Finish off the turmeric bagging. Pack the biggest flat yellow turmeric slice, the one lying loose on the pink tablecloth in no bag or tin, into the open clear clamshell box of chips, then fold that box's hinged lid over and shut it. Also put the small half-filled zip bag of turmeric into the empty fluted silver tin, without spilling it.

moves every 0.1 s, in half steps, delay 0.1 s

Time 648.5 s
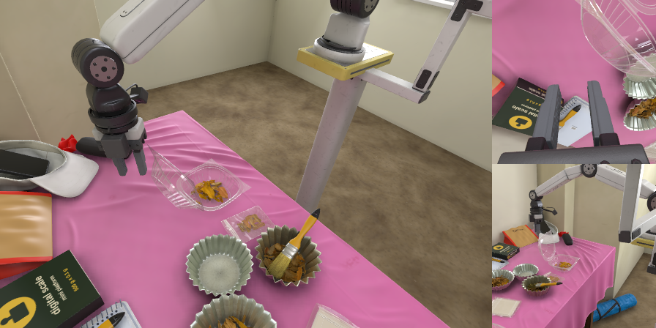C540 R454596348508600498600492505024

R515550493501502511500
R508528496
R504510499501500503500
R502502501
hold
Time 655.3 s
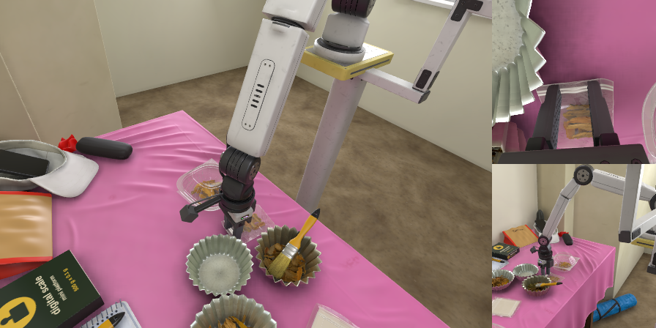C540 R502633347500600500446500584024

R500502500500500500496
R500502500
R500502500500500500497
hold
R500502500500500500497
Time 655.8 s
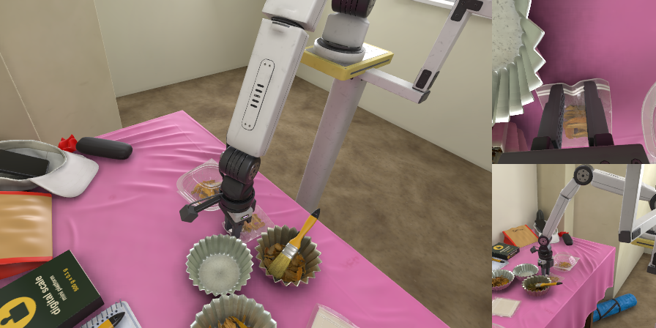C540 R501633347500600500446500584018

hold
R500502500500500500497
hold
R500502500500500500497
hold
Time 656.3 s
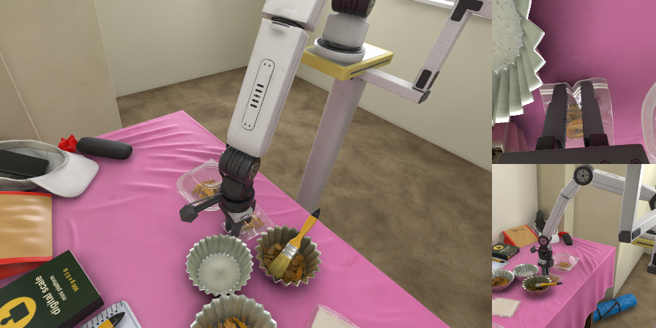C540 R501633347500600500446500584012

R500502500500500500497
hold
R502502501500500500497
hold
hold
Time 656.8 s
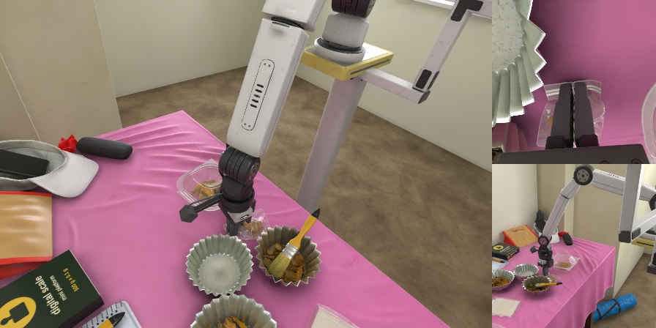C540 R501633347500600500446500584001

hold
R499502502
R499502502500500500508
hold
hold
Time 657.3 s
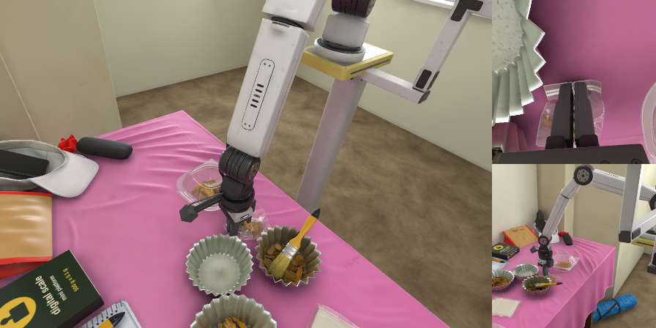C540 R501633347500600500446500584002

hold
hold
hold
hold
hold
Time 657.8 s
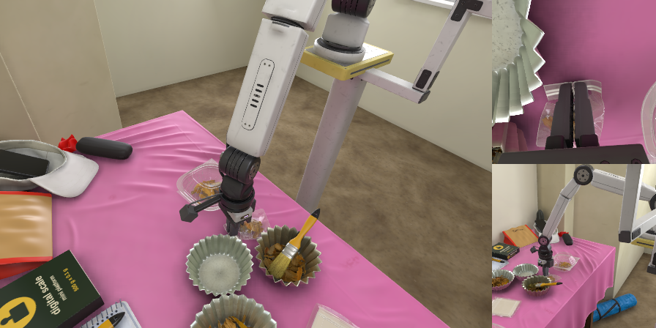C540 R501633347500600500446500584002

R500488500
R500470500
R500446500
R501430498
R496424486498496499500
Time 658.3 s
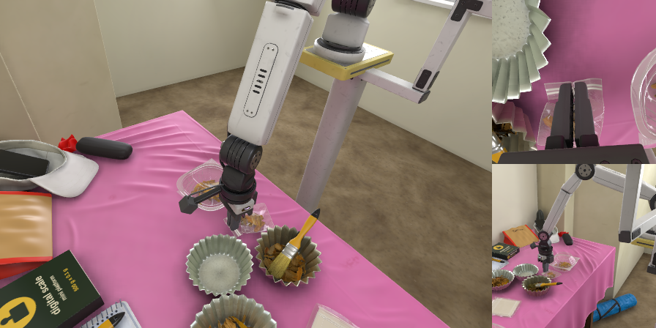C540 R501625347499600500446500584002

R491432471497488501500
R482458447497478503500
R475484424494470504500
R471500412492466506500
R470502409491464508500
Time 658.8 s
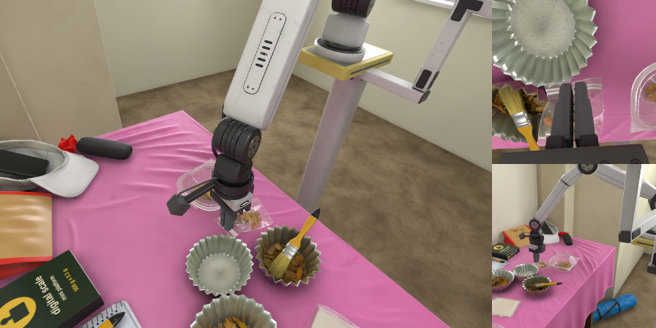C540 R497614334498600496432501574002

R469502411491464508500
R470502414493466508500
R476502428494472506500
R482502447496480505500
R491500471497490503500
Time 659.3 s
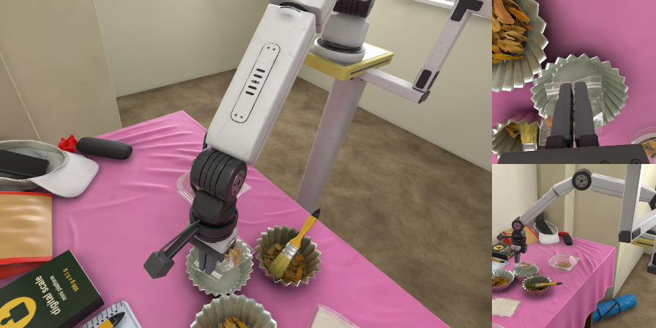C540 R490615313494599489414500551002

hold
hold
R500500500
hold
R499504502497500501500
R497508503492500504500
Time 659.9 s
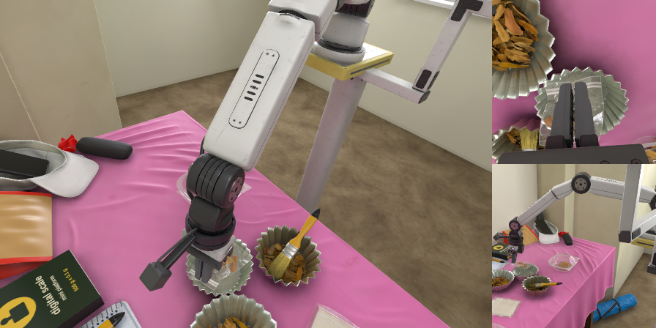C540 R489615311493599488413500549002

R496512507487500508500
R494518511481500513500
R494518511479500512500
R497516509482500511500
R499518508489500507500
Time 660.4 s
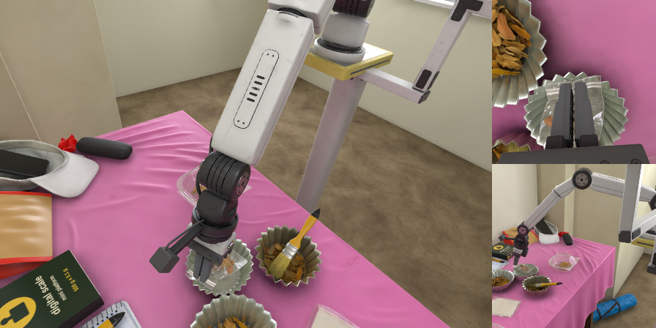C540 R488619313485595474413500549002

R502522507
R504526508
R504524506
R504518506
R503510503
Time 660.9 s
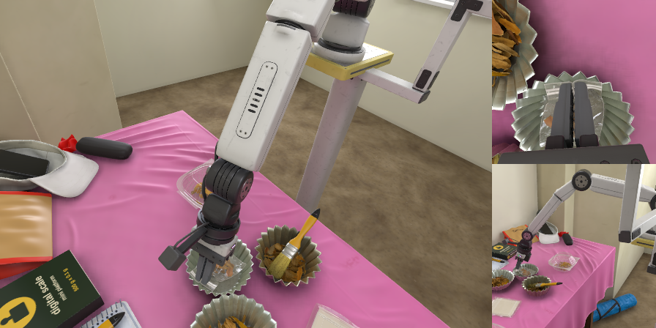C540 R489624315483594471413499549002

hold
hold
hold
R500498500500500500516
hold
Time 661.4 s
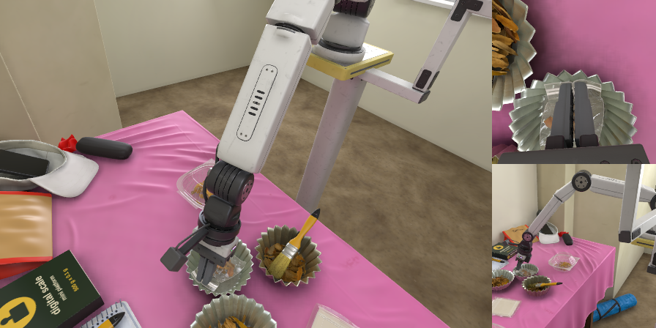C540 R489625315483594471413499549002

R500500500
hold
R500498500
R502484501
R501468503
